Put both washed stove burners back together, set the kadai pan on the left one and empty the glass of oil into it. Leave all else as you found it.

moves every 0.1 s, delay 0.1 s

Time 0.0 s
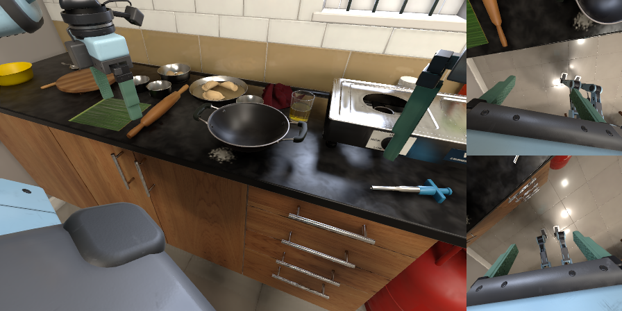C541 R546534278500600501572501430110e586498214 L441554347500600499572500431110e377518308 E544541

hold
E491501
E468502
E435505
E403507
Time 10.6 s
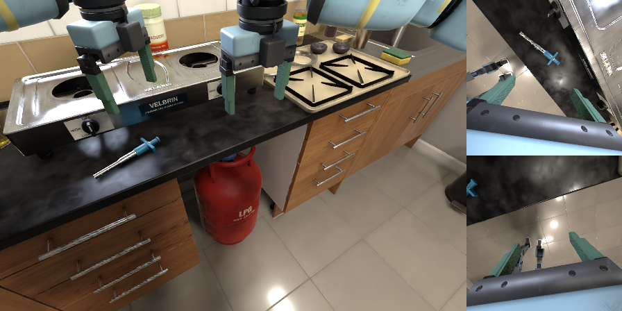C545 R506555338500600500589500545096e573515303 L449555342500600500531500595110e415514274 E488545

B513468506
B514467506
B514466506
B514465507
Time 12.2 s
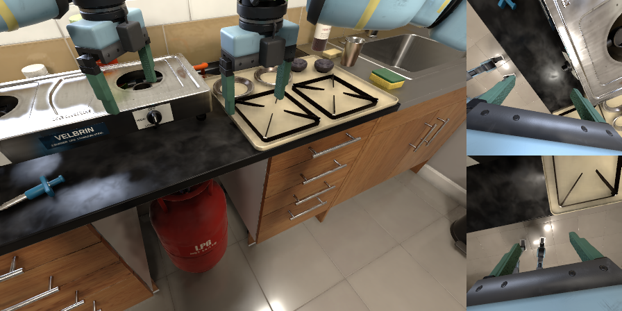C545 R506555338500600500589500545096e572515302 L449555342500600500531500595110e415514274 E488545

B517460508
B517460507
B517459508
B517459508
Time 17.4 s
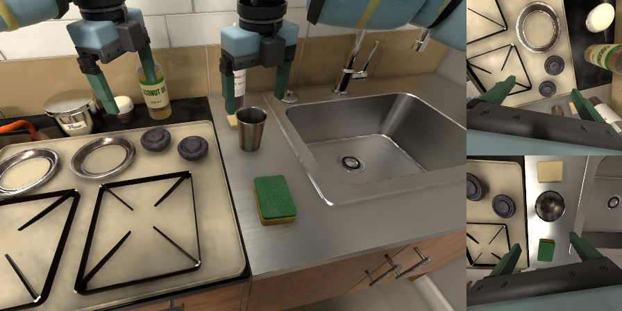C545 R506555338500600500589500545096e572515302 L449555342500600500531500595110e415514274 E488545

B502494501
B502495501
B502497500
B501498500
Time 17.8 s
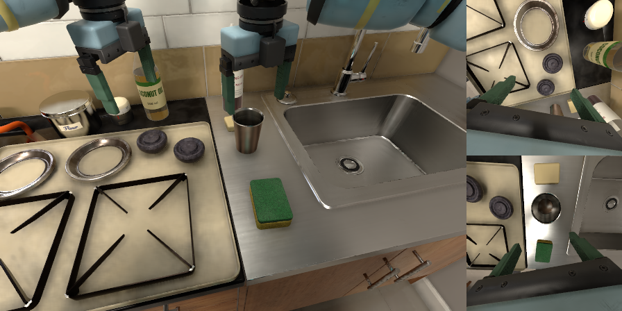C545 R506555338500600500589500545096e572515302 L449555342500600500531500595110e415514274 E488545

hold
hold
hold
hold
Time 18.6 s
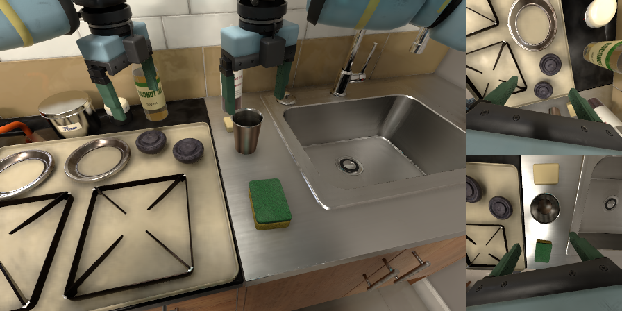C545 R506555338500600500589500545096e573515303 L449563345500600499531500595096e416518276 E488545

L499523508
hold
L500500500
hold
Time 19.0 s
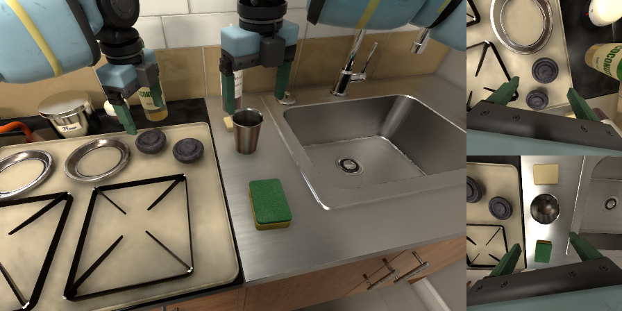C545 R506555338500600500589500545096e573515302 L448573349500600500530500595096e418524278 E488545

L499502501
L500511502
L500521502
L500526501e497510502
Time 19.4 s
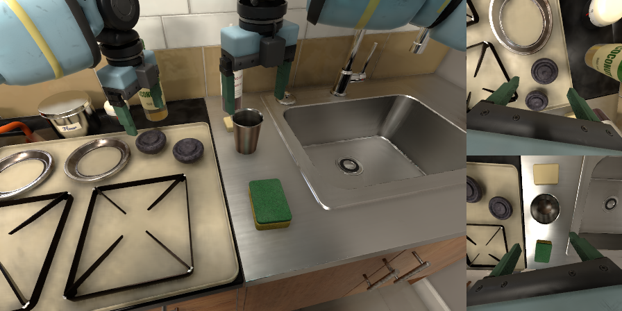C545 R506555338500600500589500545096e573515302 L448575349500600500530500595096e418525278 E488545

L500525501e498509501
L500519500
L500513500
L499506500
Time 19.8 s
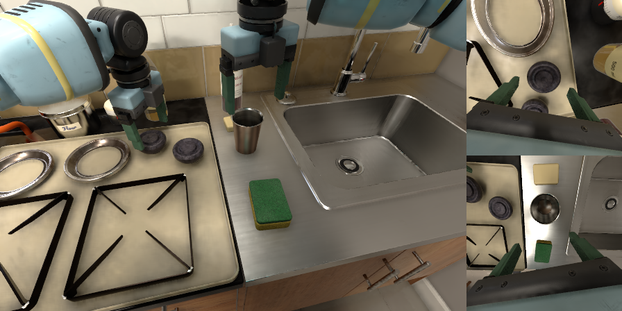C545 R506555338500600500589500545096e573515302 L448585349500600500530500595096e417529278 E488545

L500502500
hold
L501500500500500500460
L500501500500500500460
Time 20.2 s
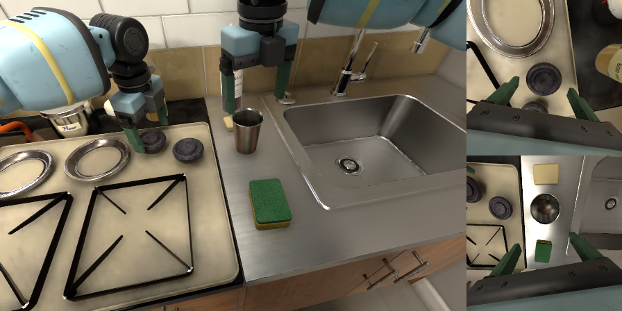C545 R506555338500600500589500545096e573515302 L448587349500600500530500595096e417530278 E488545

L500501500500500500460
L500500500500500500473
hold
hold
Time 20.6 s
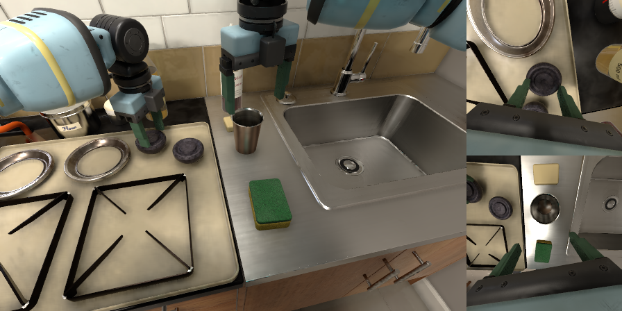C545 R506555338500600500589500545096e573515302 L448587349500600500530500595055e417530278 E488545

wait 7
L500500500500500500540
L500500500500500500540
L500500500500500500536
hold
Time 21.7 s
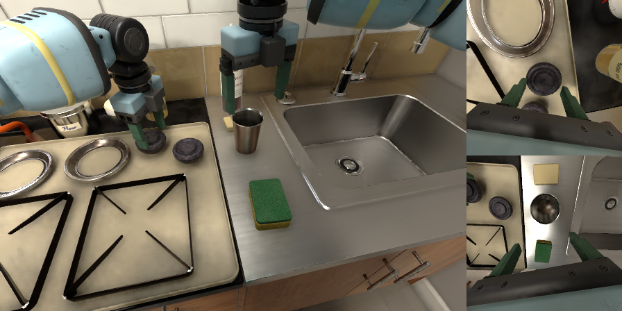C545 R506555338500600500589500545096e573515302 L448587349500600500530500595075e417530278 E488545

hold
hold
L500494500
L500482500
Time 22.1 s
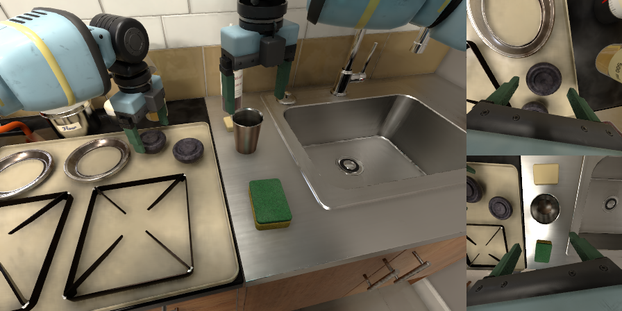C545 R506555338500600500589500545096e573515302 L448587349500600500530500595096e417530278 E488545

L500471499
L500468499
L500475500
L500488500
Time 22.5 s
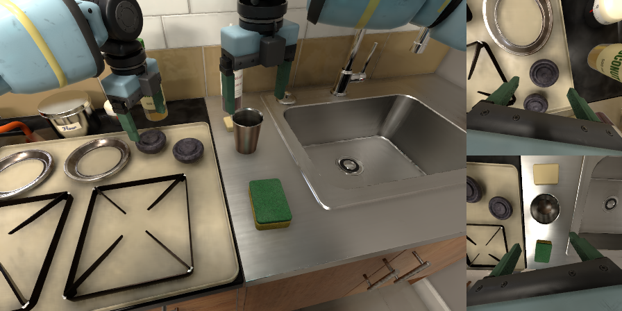C545 R506555338500600500589500545096e573515302 L448577349500600500530500595096e418526278 E488545

L500497500
hold
hold
L498512500
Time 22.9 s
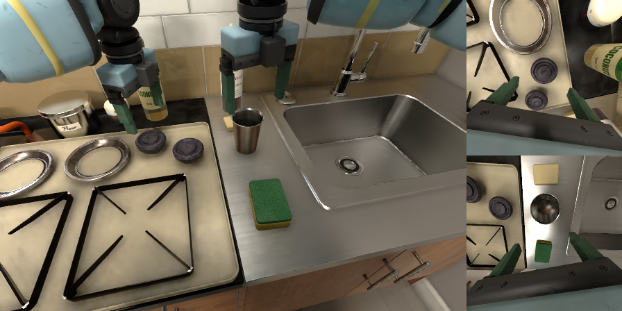C545 R506555338500600500589500545096e573515302 L448573349500600500530500595096e419524278 E488545

L496524501e494508499
L494528501
L495526501
L497526501
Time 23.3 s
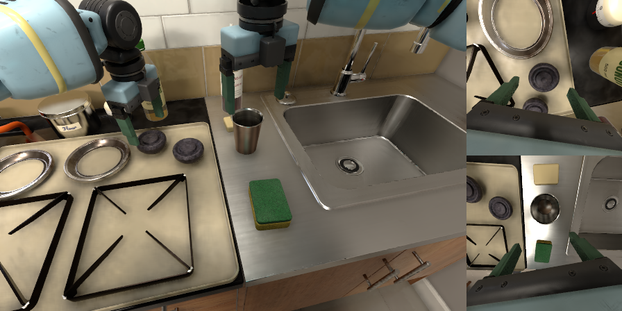C545 R506555338500600500589500545096e573515302 L447583349500600500530500595096e417527278 E488545

L499525501
L500520500
L500513500
L500506500
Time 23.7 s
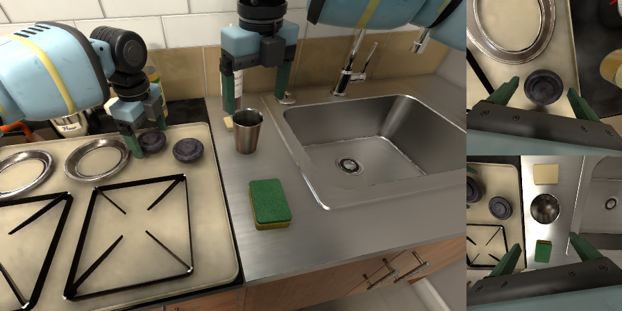C545 R506555338500600500589500545096e573515302 L446592350500600500530500595096e416533278 E488545

L500502500
hold
L500500500500500500460
L500500500500500500460
L500500500500500500463
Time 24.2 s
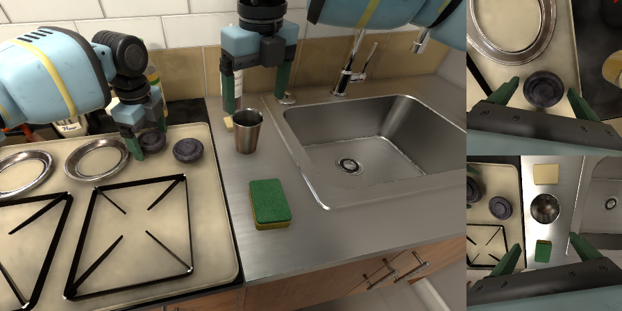C545 R506555338500600500589500545096e573515302 L446594350500600500530500595092e415534278 E488545

hold
hold
hold
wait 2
L500488500
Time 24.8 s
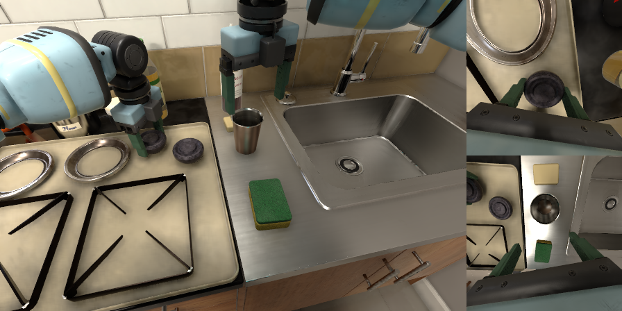C545 R506555338500600500589500545096e573515302 L446594350500600500530500595070e415534278 E488545

L500474500
L500461499
L500453499e506474497
R499500500 L497450498
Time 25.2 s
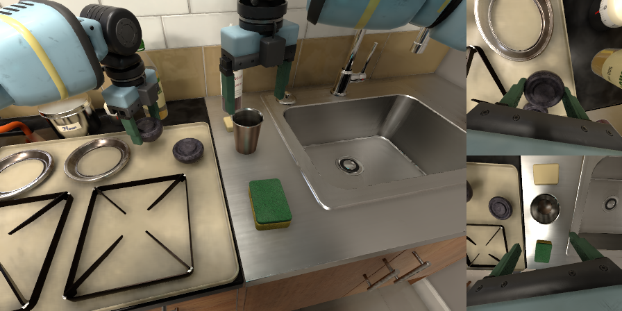C545 R506555338500600500589500545096e573515302 L446581350500600500530500595070e416530278 E488545

R494501500 L492453495
R476503502 L479467489
R457503504 L466479483
R448503504500499500500 L457490480500501500500e457493481
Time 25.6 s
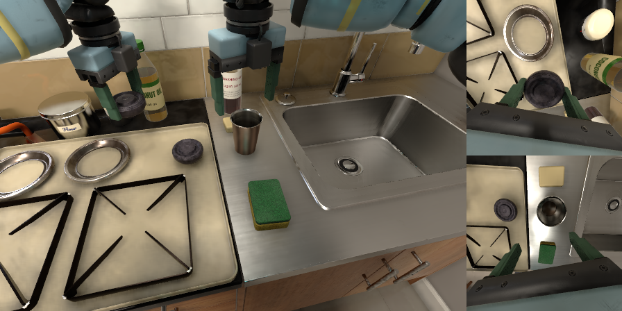C545 R499556339500600500589500545096e568516303 L439564346500600500530500595070e413520276 E488545

R448504504 L456497479e458495479
R451509504 L457499478e459498476
R455515504 L457498478e463500477
R468526503 L456498478e466501476
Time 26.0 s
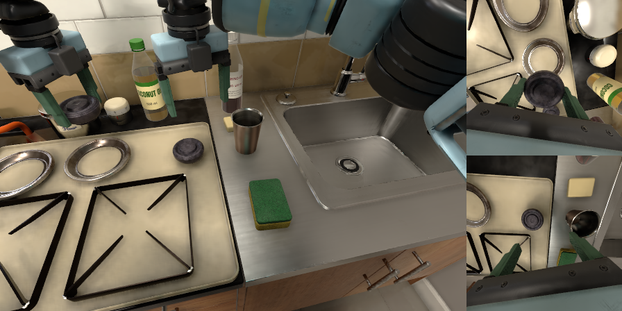C545 R477558341500600500589500546096e544517302 L420562337500600500531500595070e395517266 E488545

R484536502 L459499480e471500477
R495540501 L476499488500501500500e483500486
R499538500 L494499497
R501524500
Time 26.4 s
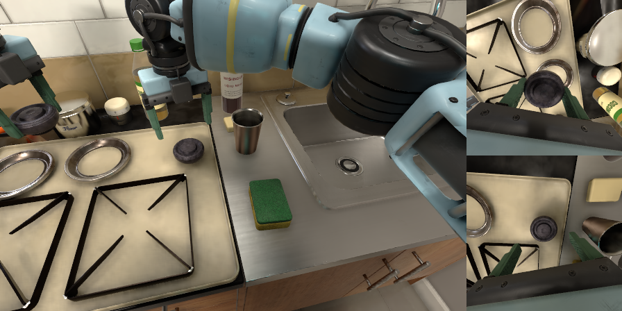C545 R470574342501600500589500546096e536525302 L406562330500600500532500595070e383518257 E488545

hold
R500500499
hold
R500502501
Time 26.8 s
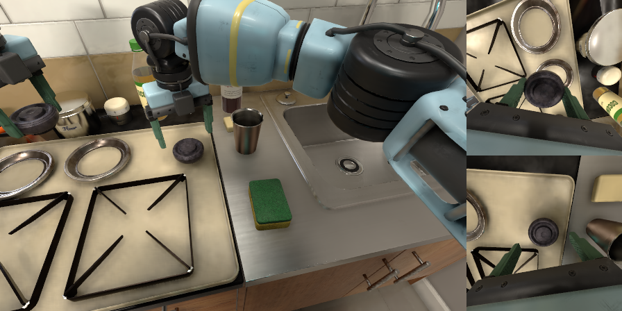C545 R470578341500600500589500546096e537528303 L406562331500600500532500595070e383518257 E488545

R499510502
R498519501
R498522501
R499521500
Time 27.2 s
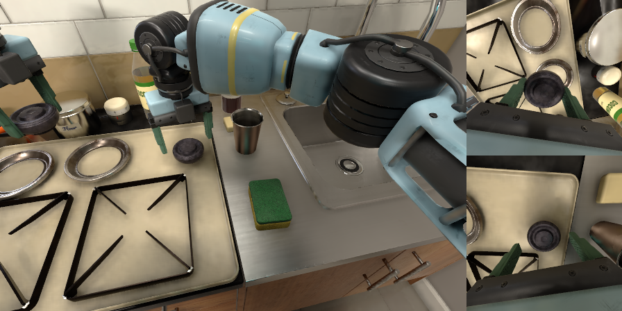C545 R470584342500600500589500546096e536530303 L406562331500600500532500595070e383518257 E488545

R500517500
R501511500
R500506500
hold
